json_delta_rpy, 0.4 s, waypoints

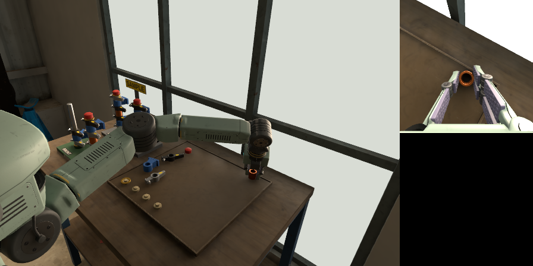R 819 -389 856, 43 7 -90, 17 -99 0, 28. Base. Camera 0 -486 1443, 82 32 -47, 37 -93 2

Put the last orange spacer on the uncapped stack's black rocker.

{"arm": {"position": {"x": -5.2, "y": 26.8, "z": 42.8}, "grip": 0.14}, "base": {"forward": 0.2, "left": 0.1, "turn_left": 0.0}}
